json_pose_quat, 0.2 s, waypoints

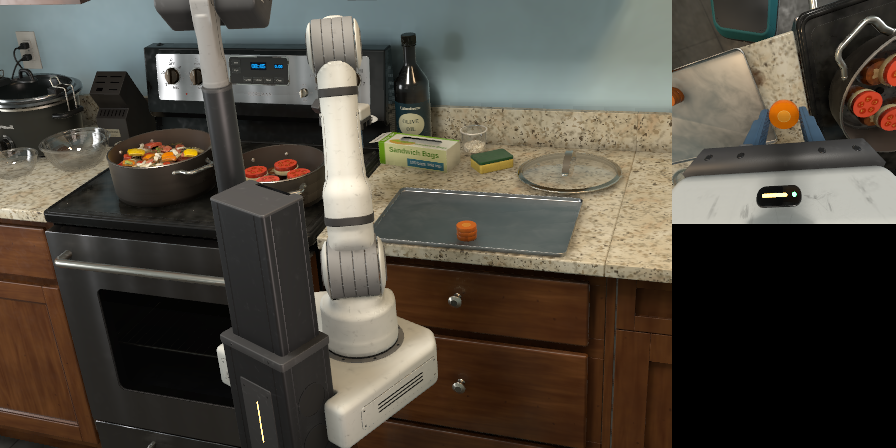R 389 320 158, 0 -1 -100, -21 98 -1, 42. Base. Camera -996 -1084 923, 62 66 -43, 69 -71 -10
{"arm": {"position": [0.389, 0.320, 0.158], "rotation": [0.002, 0.108, -0.994, 0.003], "gripper": 0.042}, "base": [0.000, 0.000, 0.000]}

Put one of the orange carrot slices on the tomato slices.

{"arm": {"position": [0.370, 0.424, 0.156], "rotation": [0.002, 0.103, -0.995, -0.001], "gripper": 0.041}, "base": [0.001, 0.000, 0.000]}
